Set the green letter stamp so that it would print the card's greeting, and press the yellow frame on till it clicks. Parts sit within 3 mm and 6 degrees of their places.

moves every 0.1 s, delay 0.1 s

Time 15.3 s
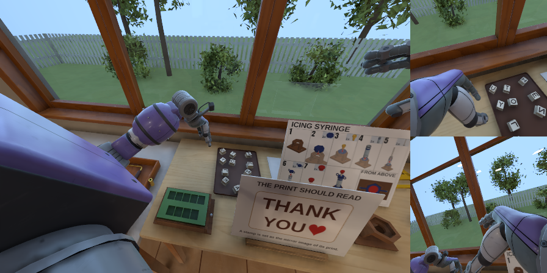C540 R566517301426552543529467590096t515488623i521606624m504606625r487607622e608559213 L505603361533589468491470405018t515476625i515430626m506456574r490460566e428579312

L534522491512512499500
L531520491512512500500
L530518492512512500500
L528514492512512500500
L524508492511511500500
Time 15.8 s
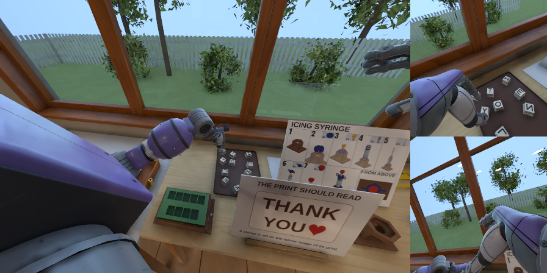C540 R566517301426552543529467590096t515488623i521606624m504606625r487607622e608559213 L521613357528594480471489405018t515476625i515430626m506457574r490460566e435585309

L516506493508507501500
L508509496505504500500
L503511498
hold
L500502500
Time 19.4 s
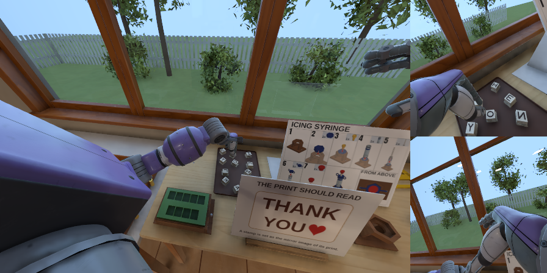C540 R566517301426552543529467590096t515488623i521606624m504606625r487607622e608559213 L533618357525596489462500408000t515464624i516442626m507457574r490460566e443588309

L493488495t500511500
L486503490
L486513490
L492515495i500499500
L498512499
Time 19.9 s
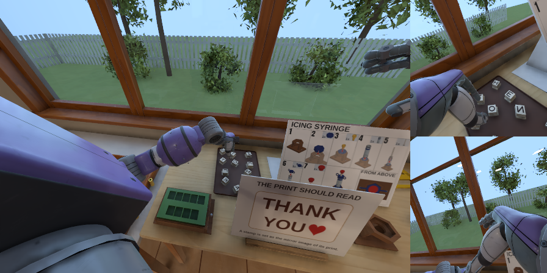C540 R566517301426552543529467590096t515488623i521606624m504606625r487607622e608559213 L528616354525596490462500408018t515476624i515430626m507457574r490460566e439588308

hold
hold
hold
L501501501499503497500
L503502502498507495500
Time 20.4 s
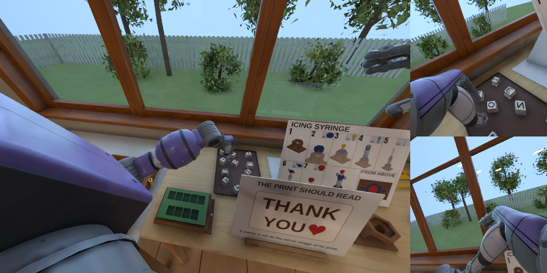C540 R566517301426552543529467590096t515488623i521606624m504606625r487607622e608559213 L528619354525596489462500408018t515477624i515430626m507457574r490460566e438589307

L505504503496511492500
L508505504495514491500
L510509505494515490500
L512513506494515490500
L511519506495511492500
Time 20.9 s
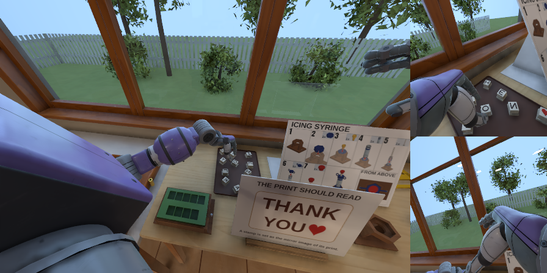C540 R566517301426552543529467590096t515488623i521606624m504606625r487607622e608559213 L531621355534591477444500417018t515477624i515430626m507457574r490460566e437587309

L510522505496507494500
L506520502
L503516501
L500512500
L499510500
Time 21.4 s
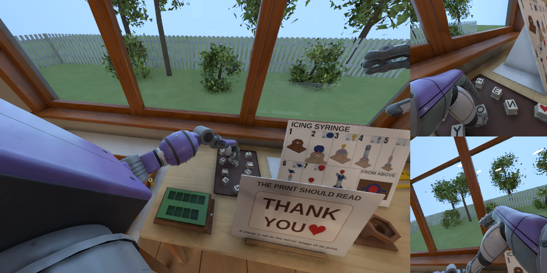C540 R566517301426552543529467590096t515488623i521606624m504606625r487607622e608559213 L536630357538586467435500424018t515477624i515430626m507457574r490460566e442588309

hold
hold
L500500500
Lt500494500i500507500
Lt500488500i501512500
Lt501492498i501508498
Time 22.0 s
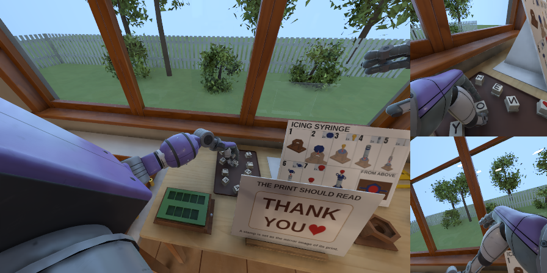C540 R566517301426552543529467590096t515488623i521606624m504606625r487607622e608559213 L535633357538586468435500424016t515475625i515431626m507457574r490460566e442589308

Lt500500499i500502500
Lt501489497i502513496m500500499r500500499
Lt502477492i504524491m500500497r500500497
Lt503469488i505530486
Lm500500497r500500497
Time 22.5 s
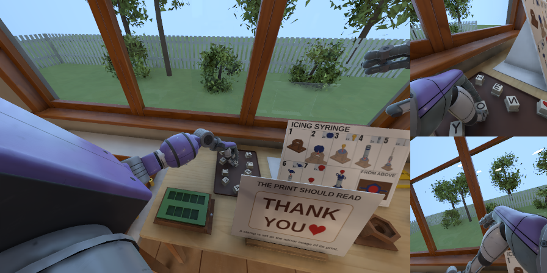C540 R566517301426552543529467590096t515488623i521606624m504606625r487607622e608559213 L535633357538586468435500424007t515470624i516439625m507457573r490460564e442589308

L500498500m500500497r500500497
L500495500t505471488i504530486m500500497
L500488500m500500497r500500497
L500478500
L500471500t506471488m500500497r500499497
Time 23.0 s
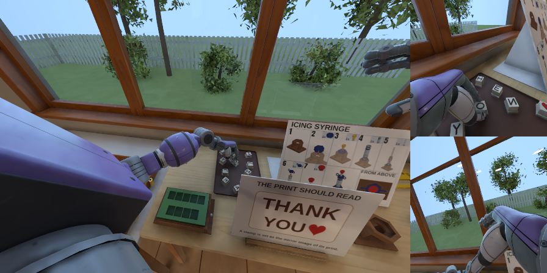C540 R566517301426552543529467590096t515488623i521606624m504606625r487607622e608559213 L535630357538586468435500424006t514469624i516439625m507456568r490460560e441588309

L500467500
L500474500m500500497
L500485500m500499498r500499499
hold
L500500500500501500500
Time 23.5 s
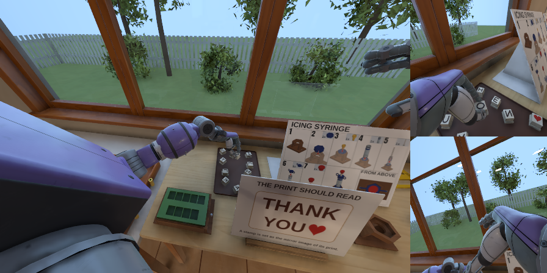C540 R566517301426552543529467590096t515488623i521606624m504606625r487607622e608559213 L535618357538587468435500424007t515469624i516439625m507456564r490458557e440585312

hold
hold
hold
L498490496499502499500
L495480491498505498500
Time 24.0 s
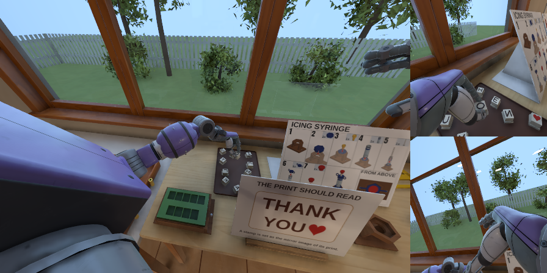C540 R566517301426552543529467590096t515488623i521606624m504606625r487607622e608559213 L535617357538587467434500425007t515469624i516439625m507455563r490458556e440585312

L489469483497510495500
L483465476496514494500
L479465471496517493500
L475466468496518493500
L472471466498518494500
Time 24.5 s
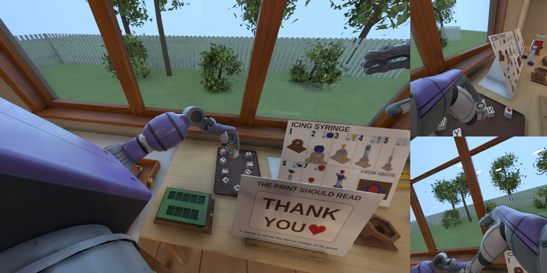C540 R566517301426552543529467590096t515488623i521606624m504606625r487607622e608559213 L528601345537581455420503440007t515469624i516439625m507455563r490458556e431580312

L468475465501518494500
L465482464503519495500
L463487463504519496500
L463493462503519498500
L463497460503519500500
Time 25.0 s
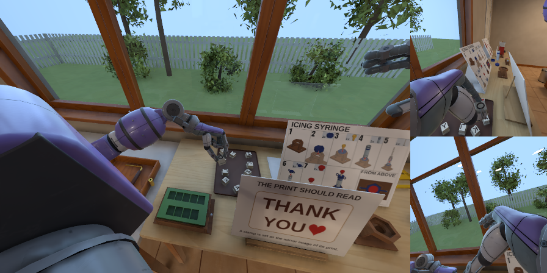C540 R566517301426552543529467590096t515488623i521606624m504606625r487607622e608559213 L510591327529580448406513468007t515469624i516439625m507455563r490458556e415573307

L465502460503519503500
L465506459503519505500
L467509460503519506500
L468513460503519507500
L472516466503516507500
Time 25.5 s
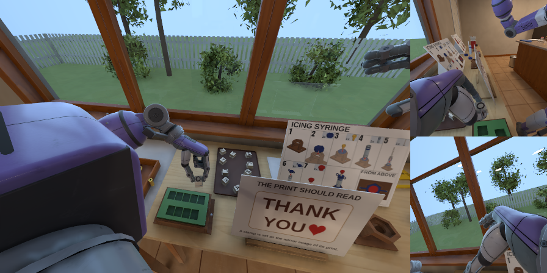C540 R566517301426552543529467590096t515488623i521606624m504606625r487607622e608559213 L492593306506585447400508500007t515469624i516439625m507455563r490458556e403568298

L477519472503513506500
L485519482502509504500
L492517490501505502500
hold
L499504499
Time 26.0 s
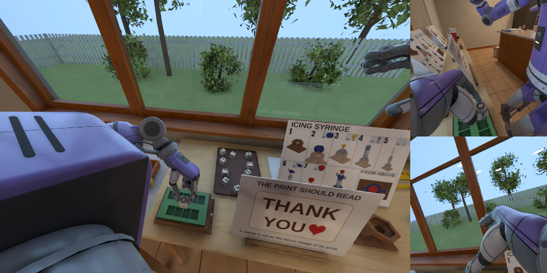C540 R566517301426552543529467590096t515488623i521606624m504606625r487607622e608559213 L483602296492587451401500517007t515469624i516439625m507455563r490458556e399568292

Lt506470488i505529486m500499499r500499499
hold
L501501500
L501505500502500502500
L501510499504500504500
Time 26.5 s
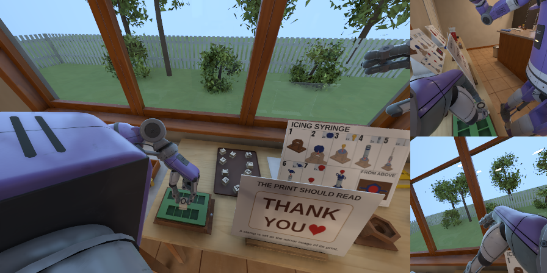C540 R566517301426552543529467590096t515488623i521606624m504606625r487607622e608559213 L483603296492587451401500517007t518469624i515439625m507454562r490457555e399568292

L502515498506499507500t502471488
L503519497508499508500
L503519498509499508500
L502517498507500507500
L502513499506499506500t501471488
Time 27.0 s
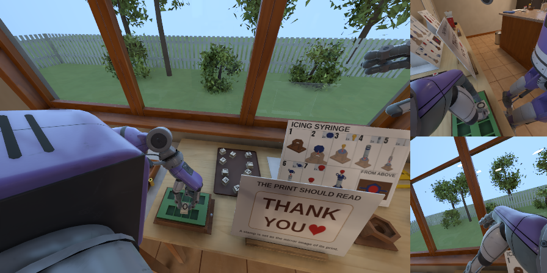C540 R566517301426552543529467590096t515488623i521606624m504606625r487607622e608559213 L484611295481590462402486515007t518469624i515439625m507454562r490457555e400566295

L501509499504499504500
L501505499502500502500
L500502499
L500500500
Lt500471488
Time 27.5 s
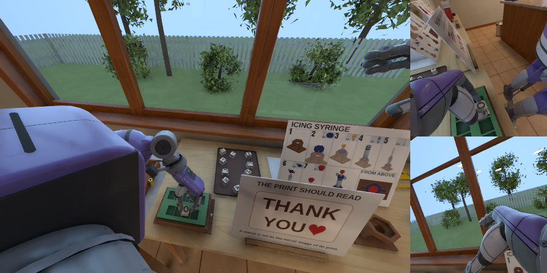C540 R566517301426552543529467590096t515488623i521606624m504606625r487607622e608559213 L484615295476591466403480514007t518469624i515439625m507454562r490457555e401567297

L500500500500501499500
L500502500499506497500
L500503500498511496500
L500505500498509497500
L500505501
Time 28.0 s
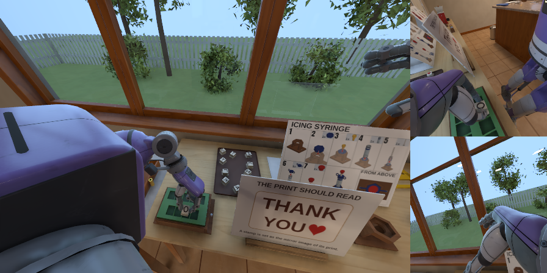C540 R566517301426552543529467590096t515488623i521606624m504606625r487607622e608559213 L484616295477591466404484524007t516469624i515439625m507454562r490457555e402567297

L499506500
L500506500
L500506500
L501504500
L501502499
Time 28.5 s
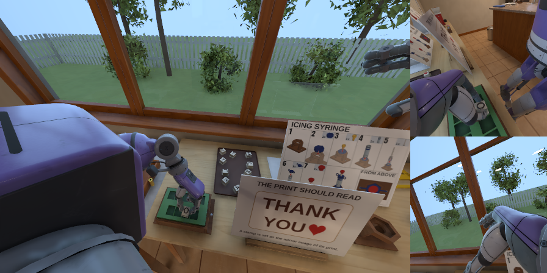C540 R566517301426552543529467590096t515488623i521606624m504606625r487607622e608559213 L484619295477591466404485525007t516469624i515439625m507454562r490457555e403569297

L502501498
L502501497
L502501497500500499500
L500502500495500495500
L497503502490500491500
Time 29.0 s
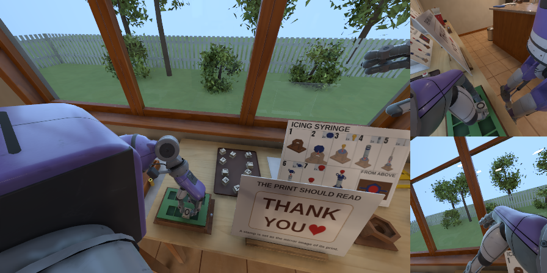C540 R566517301426552543529467590096t515488623i521606624m504606625r487607622e608559213 L485619294478591466404486525008t516469624i515439625m507454562r490457555e403570296

L496505504488500489500
L496506505488500489500
L497504504492500493500
L498502502496500497500t500471488i506529486
hold
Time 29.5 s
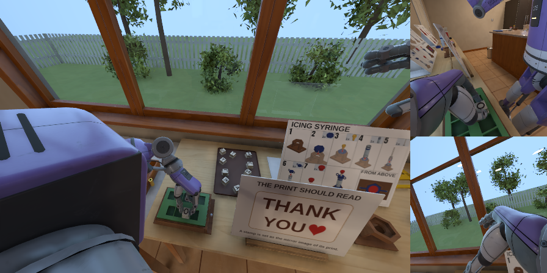C540 R566517301426552543529467590096t515488623i521606624m504606625r487607622e608559213 L483621296492587451403505526008t516469624i515439625m507454562r490457555e402573292

hold
Lt500476491i505524490
Lt500491497i502510497
Lt500501500i500499500
Lt500501500i500499500
Lt500502500i500499500
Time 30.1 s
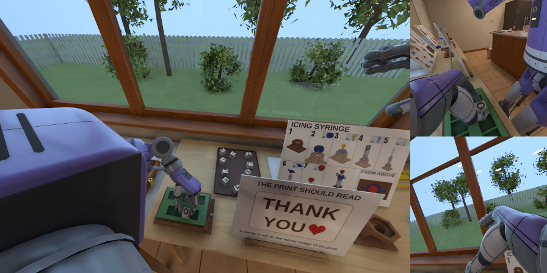C540 R566517301426552543529467590096t515488623i521606624m504606625r487607622e608559213 L483621296492586450404506526009t516470624i515437625m507454562r490457555e402573292

Lt500502500i500499500
L500501500t500505500i500496500m500500501r500501501
Lt499505500i500493499m500502504r500501505
L500500500i500495500m500502508r500501506
Lm500502508r500501505
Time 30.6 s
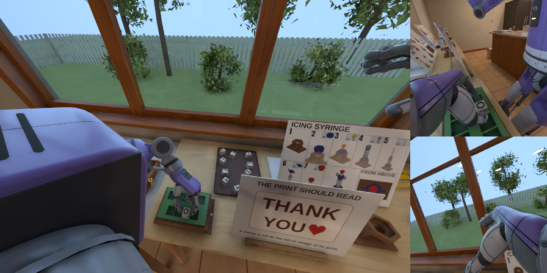C540 R566517301426552543529467590096t515488623i521606624m504606625r487607622e608559213 L483621296492586450404505526017t516475624i515432625m507455564r490458557e402573292

Lm499500506r500501505
L500497500m499500502r500501504
L500493500m500500502r500501503
L499488501m500500502
L498484503r500500501
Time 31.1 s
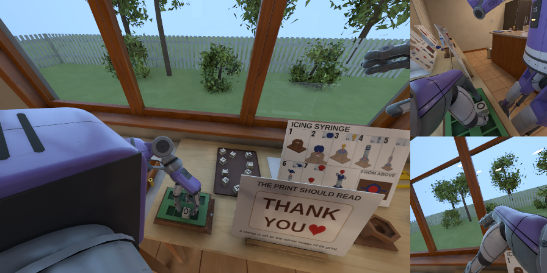C540 R566517301426552543529467590096t515488623i521606624m504606625r487607622e608559213 L483620296492586450404505526019t516477624i515429626m506457572r490460565e402572292

L495482510
L492482516
L492483518
L493485515
L496490509
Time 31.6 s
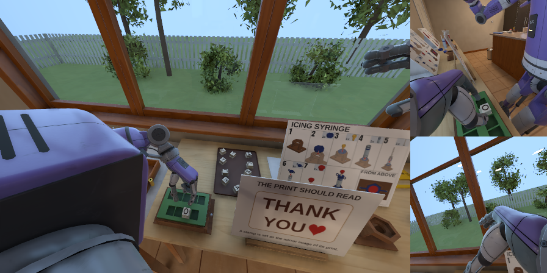C540 R566517301426552543529467590096t515488623i521606624m504606625r487607622e608559213 L481611301492586450404506526019t516477624i515429626m506457574r490460566e401568295

L498496503
hold
hold
L505492501500498499500
L513482503499495499500
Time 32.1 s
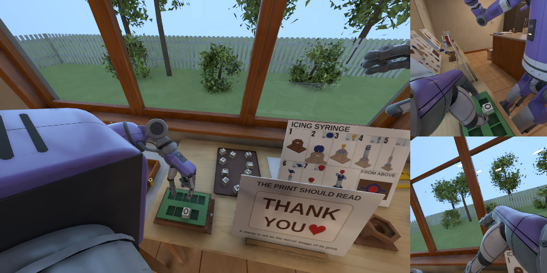C540 R566517301426552543529467590096t515488623i521606624m504606625r487607622e608559213 L479609303492586450403506526019t516477624i515429626m506457574r490460566e400566296

L525476506497489498500
L534476509496484496500
L539479510496482495500
L539482511496481496500
L538484511496481496500
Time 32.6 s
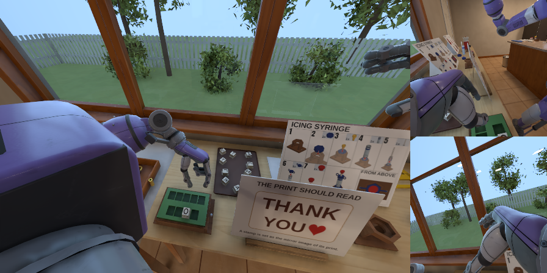C540 R566517301426552543529467590096t515488623i521606624m504606625r487607622e608559213 L495597307508584446401511502019t516477624i515429626m506457574r490460566e403567299

L538485511497481496500
L537485512497481496500
L536485512497480496500
L533486513497480497500
L532485514497480498500
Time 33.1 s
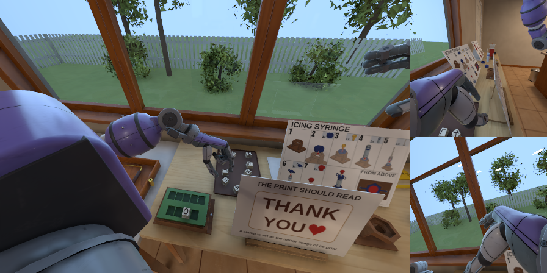C540 R566517301426552543529467590096t515488623i521606624m504606625r487607622e608559213 L515589313531579447406516469019t516477624i515429626m506457574r490460566e409571303

L528485515497481499500
L524485516496481500500
L521486518495481502500
L518488519495481503500
L515490520495482504500
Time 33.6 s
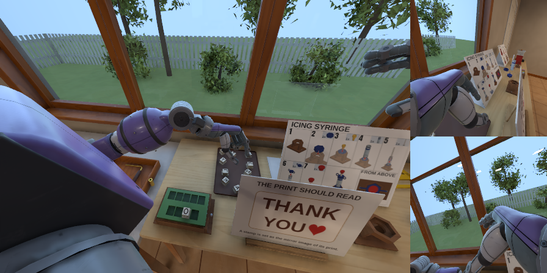C540 R566517301426552543529467590096t515488623i521606624m504606625r487607622e608559213 L528582322546576454421511439019t516477624i515429626m506457574r490460566e417572309

L513493520494482504500
L513498521495481505500
L514503520495481505500
L516509520497482505500
L517515520498482505500
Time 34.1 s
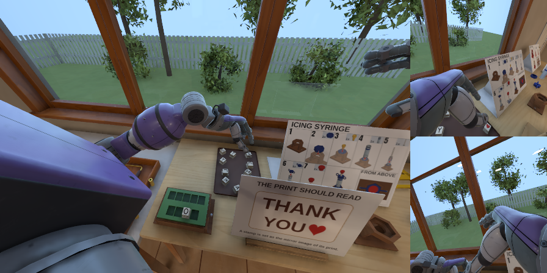C540 R566517301427552543529467590096t515488623i521606624m504606625r487607622e608559213 L536580332553576463445499417019t516477624i515429626m506457574r490460566e428575314

L519521521499481506500
L519526521500481506500
L517529522501482506500
L515531523502482505500
L513532524502481505500
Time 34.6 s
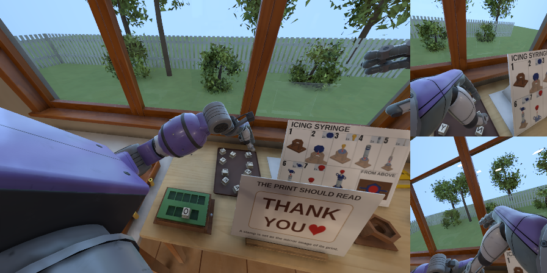C540 R566517301427553543529467590096t515488623i521606624m504606625r487607622e608559213 L545593344555581480475494403019t516477624i515429626m506457574r490460566e443582315

L511533524503481504500
L509534526504481504500
L507536526504482504500
L505536524503483504500
L503533520503486503500e518507493
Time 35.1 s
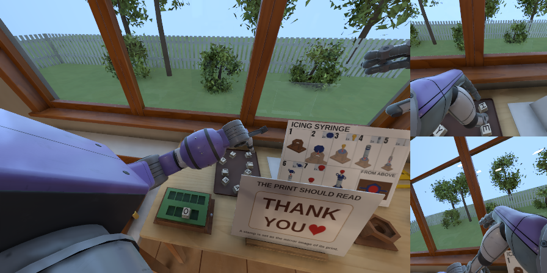C540 R566517301427553543529467590096t515488623i521606624m504606625r487607622e608559213 L550610358552585502507498400019t516477624i515429626m506457574r490460566e456589311

L502528514502491502500e511504495
L500520507501496501500
L499511502501498501500
L499505500
hold
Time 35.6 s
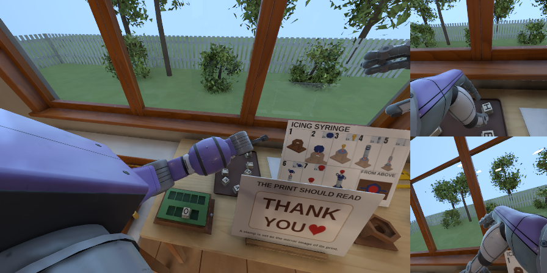C540 R566517302426552543529467590096t515488623i521606624m504606625r487607622e608559213 L551620363549587510519501402019t516477624i515429626m506457574r490460566e461592308

hold
L506506508
L512512515499500500500
L514519517
L511522513
